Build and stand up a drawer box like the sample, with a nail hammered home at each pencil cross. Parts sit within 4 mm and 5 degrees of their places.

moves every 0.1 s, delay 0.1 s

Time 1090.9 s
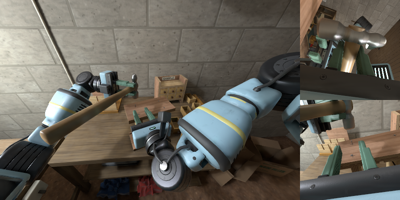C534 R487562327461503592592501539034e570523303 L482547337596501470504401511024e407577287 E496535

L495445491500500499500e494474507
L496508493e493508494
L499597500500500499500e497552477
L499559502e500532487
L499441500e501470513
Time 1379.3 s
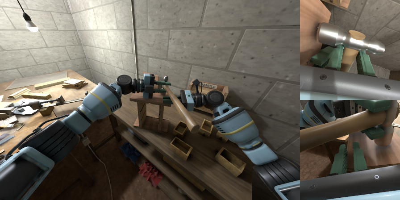C534 R512568354402510515515499599013e598593283 L520551366599513509512401512025e428555297 E496535

L503568498e499539494
L498569505e497542495
L498454504e503473504
L500429501e502454506
L503522497e499511498
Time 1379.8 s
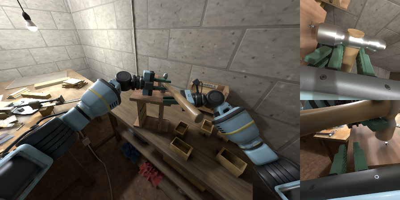C534 R512568354402510514514499599014e598593283 L520542366599513509512401512025e428552297 E496535

L500588504e498551493
L498506505e500505500
L500419501e504449507
L502475499e500483502
L502583501e498547493
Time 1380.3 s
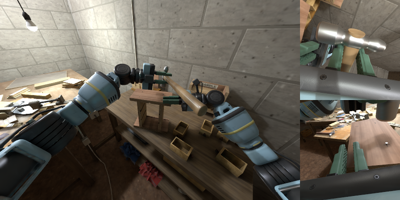C534 R512568354402511514514499599014e598594284 L520538366599514509513401511025e428554298 E496535

L498553506e497532496
L498431503e503460505
L500442501e502464505
L503549498e499528496
L500589503e497553493
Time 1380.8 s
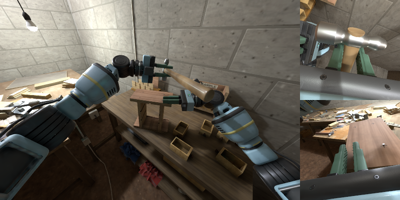C534 R512568355402510514514499599013e598594284 L520545366598515509514402512025e427560298 E496535

L498511503e498508499
L500467502e499474504
L502470501
L501493501
hold
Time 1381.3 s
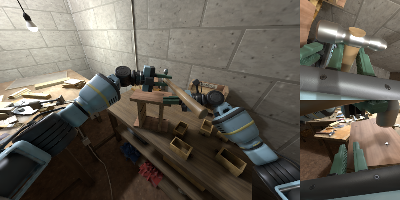C534 R512568354402510514514498599014e598594284 L520550366599515509513402513025e427559297 E496534

hold
hold
L501465498501501500500
L501446495502501501500
L501512497e495504499
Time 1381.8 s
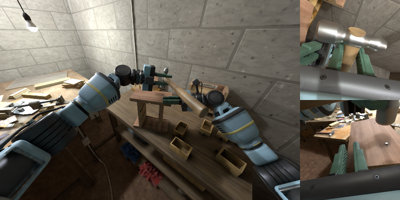C534 R512568354401510514514499599014e598593283 L520540365599514508513401511025e428552297 E496535

L501599502e494555492
L499552505e496531495
L500432502e504460505
L500439500e501462505
L502548498e497528495
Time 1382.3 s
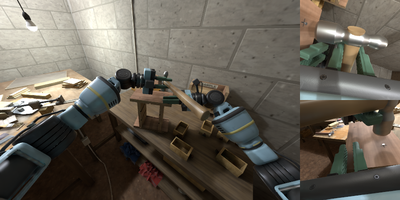C534 R512568354402510514514499599013e598593283 L521539364599514509513401510025e427552297 E496535

L499582504
L498480504
L500421501e503446507
L503496497e498494500
L501589501e497551492
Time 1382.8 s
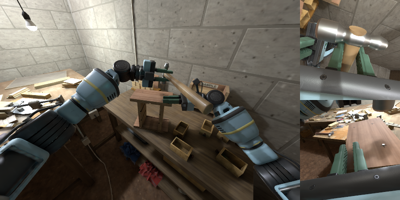C534 R512568355402510515514499599013e598594284 L521539364599515509514401509025e426555297 E496535

L498532505e498520497
L499419503e503451505
L501456499e501472504
L502569499e498540493
L499571505
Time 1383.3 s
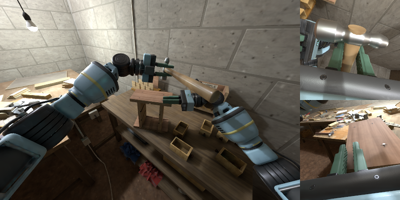C534 R512568355402510515514499599013e598594284 L521547364598516509515402510024e426562297 E496534

L498453504
L500427500499500501500e501454506
R501513501 L503522498e497510497
L500588504499499500500e496551493
L498506505e499504500
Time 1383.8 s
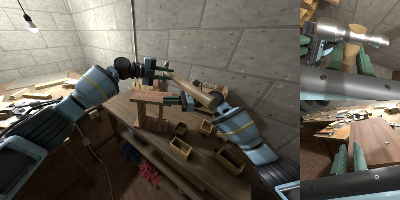C534 R512568355402510514514498599013e598594284 L521556364598516509515402510024e425565297 E496534

L499417501e503448507
L501474498e501484503
L502585501e499549492
L498554506e498532496
L498431502e503459507
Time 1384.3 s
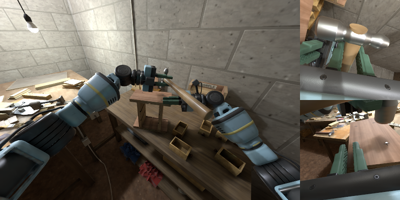C534 R512568355402510515514498599013e598594284 L521561364599514509513401509026e426565296 E496534

L500440500e501462506
L503549498e499528496
L500590504e498553493
L498513504e499508499
L499465501e499476504
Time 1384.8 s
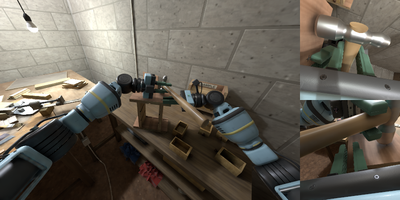C534 R512568354402510514514499599014e598593283 L521560364599514509513401509025e426564296 E496535

L501470499
hold
hold
hold
hold
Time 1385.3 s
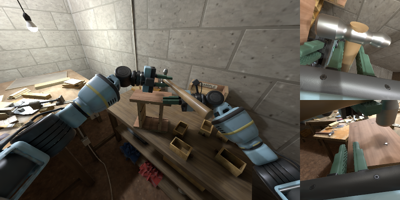C534 R512568354402510514514498599013e598594283 L521551364598515509514402510024e426560297 E496535

hold
hold
L501467498502500501500
L503450495504500502500
L503517497e496508499
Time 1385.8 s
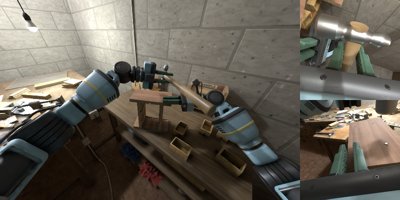C534 R512568354402510514514498599013e598594283 L521539363598516510516401507024e426553297 E496535

L501600502501500500500e495556492
L498542505e497524497
L499425501e504456507
L501455500e501472504
L503571499e499540493
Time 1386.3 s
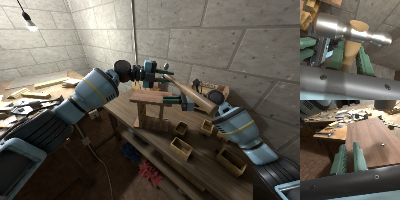C534 R512568355402511514514498599013e598594284 L522542363598517510517401505024e425554298 E496535

L499561505
L498441503e502465505
L500440500
L502548497
L500574503e498544495
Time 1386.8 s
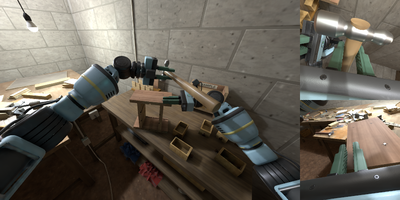C534 R512568355402510515514498599013e598594284 L521554363598517510517402505024e424562297 E496534

L498465504e500477504
L499430501
L502523498
L501582503e499547494
L499494504e499494501
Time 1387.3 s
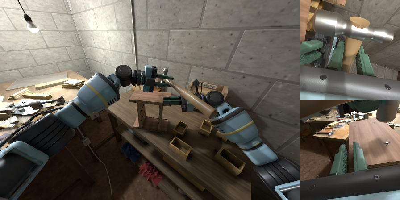C534 R512568354402510515515498599013e598594284 L522560363598515510515401506024e425566295 E496534

L499422501e502450507
L501495498e500495501
L501591502e498552492
L498555505
L499469501
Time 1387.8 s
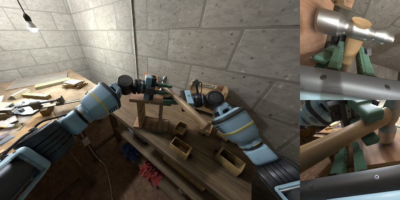C534 R512568354402510514514498599013e598593283 L522561362598515510514401504024e425566295 E496535

R500513501498500496500 L501464500498500502500
L501485500
hold
hold
R499513501 L500500501
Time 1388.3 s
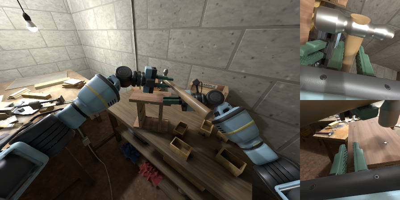C534 R512568354402511514514498599013e598593283 L521552363598517509516402506024e425560296 E496535

R500513501498500497503
R502509502497501495500 L500494501
R507504503496502493500 L499484501
R521504502494506492500 L497478499504499501500e493484501
R537507498493510492500 L494478494509498504500
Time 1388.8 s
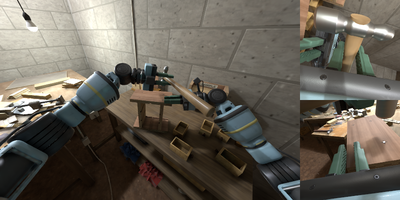C534 R516568354403517518518502598016e603590282 L521546362598517510517402504024e424556296 E496535

R548510494492513491500e543485474 L490481490513497506500
R553513493491514491500e544482470 L488485489515497507500
R555510494492515492500 L486487490516497507500
R555509494492515492500 L486487490516498506500
R555509493492514492500 L487488489516498506500
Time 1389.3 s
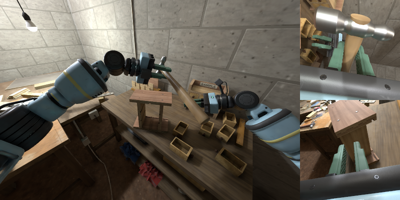C534 R544573352415535538544511589016e624581266 L515538357594525521530407479024e411549294 E496535

R555508493492514492500 L487487489516497507500
R555509494492514492500 L487487489516497507500e477481491
R555509494492515492500 L487487489516497507500e479481491
R556510496492515492500 L487487490516497507500e480483490
R555511499493514492500 L487487490516497507500
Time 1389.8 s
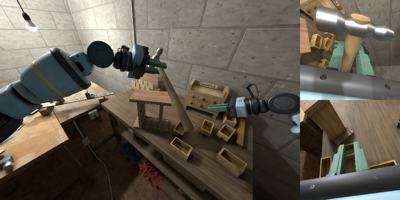C534 R574577349434553553568514571016e638566250 L508531351589529535543422454024e400540289 E496535

R556513504492514492500 L486486490517497507500
R555515508492515492500 L487486489516497507500
R554516510492515492500 L487486490516497507500
R554517511492514492500 L487487490516497507500
R555516512493514492500 L486486489516497507500
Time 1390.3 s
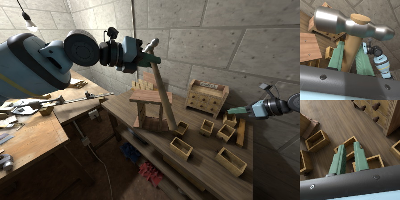C534 R604585353458569558587512548016e640559246 L500523346583528549556446437024e391532283 E496535

R554516511493515492500 L487486489516497507500e486485487
R554516511492515491500 L487485489516497507500
R554515511492515491500 L487485489516497506500
R553517510492514492500 L486487490516497507500
R552515510493514492500 L487486490516497507500
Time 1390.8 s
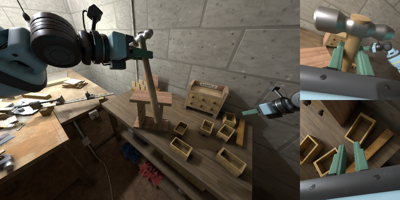C534 R633594359484582556597504522016e637564253 L493516340576522561565475428024e384527277 E496535

R542519510495512493500 L488486490515497506500
R528524510496508495500 L489488491513498505500
R515525509498504497500 L492490492510498505500
R506522507 L493492495508498504500
R501515504 L496494496506499502500
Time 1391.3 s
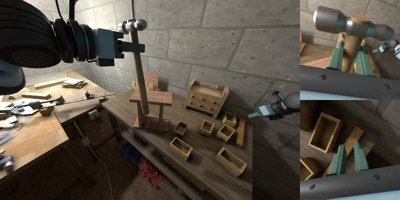C534 R647606364497586552600498509016e633568261 L488511336571515568569498428024e380525273 E496535

hold
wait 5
L500499499
hold
hold
R500502500 L500498499500500500510
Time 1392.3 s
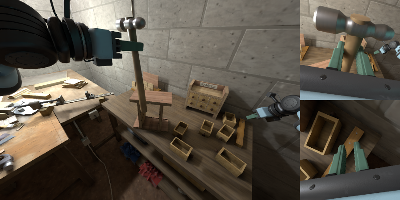C534 R647607365497586552600497509016e632569261 L487510335571514569570500428024e379525272 E496535

R499508501500500501500 L500499499500500500505
R499515503e498503502
R499521505501500502500
R499523505501501502500 L500498500501500499500
R498520506 L500496500506500494500
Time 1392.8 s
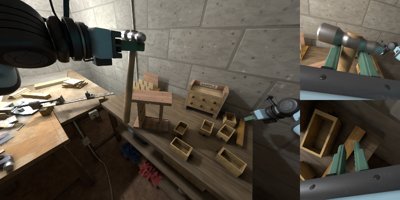C534 R647614366495585552600500509016e631572262 L487510335571514569570500428034e379525272 E496535

R499513506 L500496500510500490500
R499506504 L499498500507500493500
hold
L500498499501500499500
R501500499
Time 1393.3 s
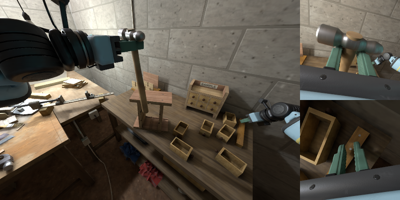C534 R646619368495585552600500509016e629573264 L487509335572500570570500428029e379533274 E496535

hold
hold
hold
hold
hold
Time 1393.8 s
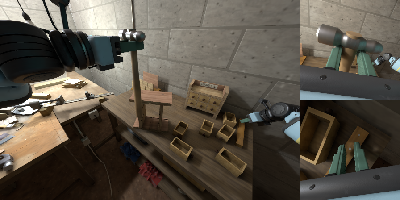C534 R646619368496585552600500509016e629573264 L487509335572500570570500428029e378533274 E496535

hold
R500500500500500500483 L500499500500500500471
hold
hold
hold
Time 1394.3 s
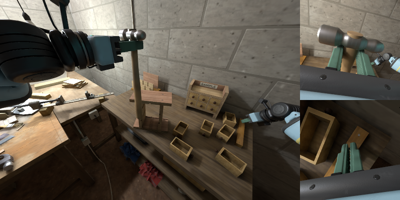C534 R646619368496585552600500509003e629573265 L487509335572500570570499428025e379533274 E496535

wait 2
R500496500
R500492500
R501489500
R500487499
R500483499500498500500
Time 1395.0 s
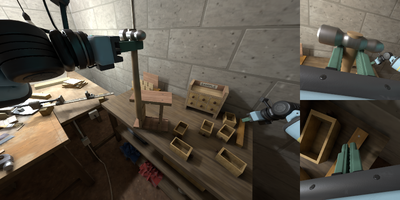C534 R646616368496585552600500508003e629572264 L487509335572500570570500428025e379533274 E496535

R499482499500496499500
R497486499500492496500
R495493497500487494500
R495495497500484493500
R495495496501484492500
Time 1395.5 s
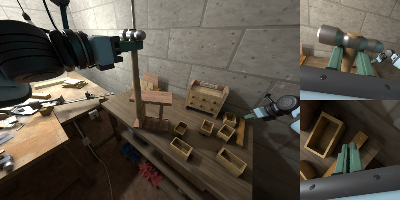C534 R645609367493585552597493524003e631570264 L487509335572500570570499428025e379533274 E496535

R494495496501484492500
R494496496500483492500
R494495497500483492500
R495495497500483492500
R495495496500483492500
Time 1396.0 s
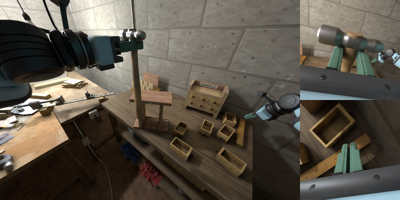C534 R642606365491586550583479552003e632568262 L487509335572500570570499428025e379533274 E496535

R494495496500484492500
R494495496500484492500
R495496496500483492500e503494498
R495495496500483492500
R495495496500483492500
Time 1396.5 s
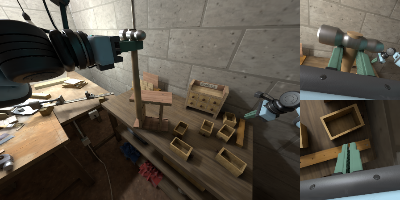C534 R639603363489587547558467574003e633566261 L487509335572500570570499428025e379532274 E496535

R495495496500483493500
R494496496501483493500
R494496496501483493500
R495497495501483493500
R495496496500483493500
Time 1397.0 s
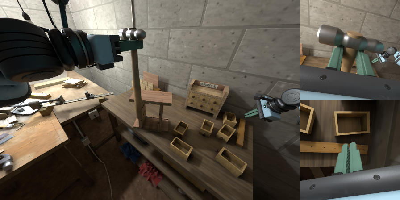C534 R636601361487589545527460588003e634565261 L487508335572500570570500428025e379532274 E496535

R495497496500484492500
R494497496501484493500
R495497495501483493500
R495496495500483493500
R495496495500483493500
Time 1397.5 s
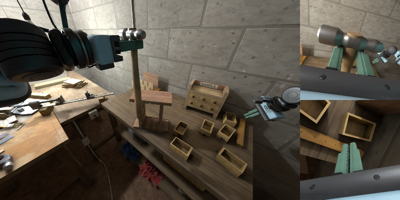C534 R633599359486590542493457590003e634564260 L487508335572500570570500428025e379532274 E496535

R495497496501483493500
R495497496501483493500
R495497495501483493500
R496496496501484493500
R497498497500490496500
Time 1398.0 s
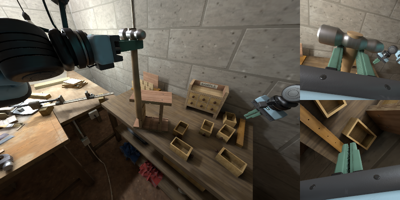C534 R630597356485591538459459582003e635563259 L487508335572500570570499428025e379532274 E496535

R498499499
hold
hold
R498498498501493497500
R496497497501486493500
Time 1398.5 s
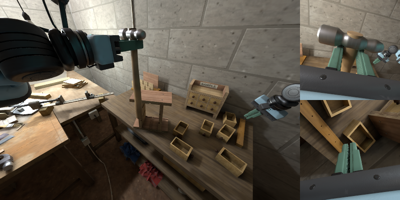C534 R630597356485592537452460578003e635563259 L487508335572500570570500428025e379532274 E496535

R495497496501483492500
R495497496500483493500
R496497495500483493500
R495497495501483493500
R496498495501483494500e502495498
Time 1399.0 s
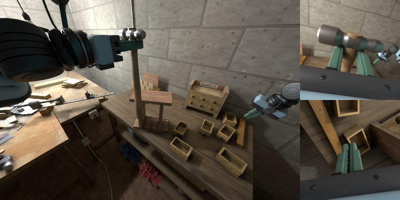C534 R627595353487593534425468558003e635562259 L487508335572500570570500428025e379532274 E496535

R495499495500482494500
R496499495500482494500
R495500494500482495500
R495499494501483495500
R495499495501483494500
